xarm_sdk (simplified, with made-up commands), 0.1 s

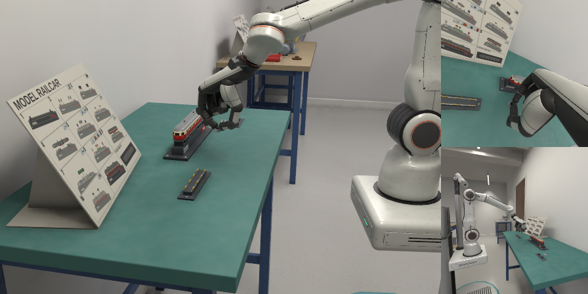R 565 -26 97, -2 0 -100, 82 -57 -2, 0, tips 24 51 155, 26 79 157, 9 63 90, -14 59 81, -31 59 73. Base. Camera 486 1193 485, 6 -94 -34, -100 -6 0
arm.set_servo_cartesian([565.4, -26.3, 96.5, -179.1, 0.5, 55.2])
arm.set_gripper_position(0)
arm.move_thumb(24.3, 50.7, 154.6)
arm.move_index(26.2, 78.9, 157.0)
arm.move_middle(9.5, 62.5, 90.1)
arm.move_ring(-14.4, 59.0, 80.6)
arm.move_little(-30.9, 58.8, 73.0)
base.move(0.0, 0.0, 0.0)

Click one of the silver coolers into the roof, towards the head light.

arm.set_servo_cartesian([602.9, -66.1, 103.5, -179.9, 0.1, 64.2])
arm.set_gripper_position(3)
arm.move_thumb(25.3, 56.9, 151.9)
arm.move_index(27.1, 73.4, 154.3)
arm.move_middle(9.5, 64.2, 88.5)
arm.move_ring(-14.7, 60.0, 80.5)
arm.move_little(-30.8, 59.6, 72.1)
base.move(-0.1, 0.0, 0.0)
